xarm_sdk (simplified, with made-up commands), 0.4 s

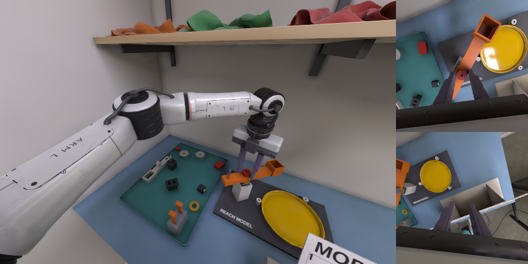R 334 -299 323, 0 0 -100, -65 -76 1, 40. L 516 -32 156, 0 0 -100, -34 -94 0, 37. Base. Camera 155 29 530, 80 27 -54, 32 -95 0
right.set_servo_cartesian([334.4, -298.7, 323.4, 179.7, 0.0, -40.2])
right.set_gripper_position(268)
left.set_servo_cartesian([515.7, -31.9, 156.3, -179.8, -0.2, -20.2])
left.set_gripper_position(245)
base.move(0.0, 0.0, 0.0)

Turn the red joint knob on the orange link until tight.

right.set_servo_cartesian([334.2, -298.5, 323.3, 179.7, 0.0, -40.2])
left.set_servo_cartesian([515.9, -31.8, 156.4, -180.1, -0.1, 28.5])
base.move(-0.1, 0.0, 0.0)
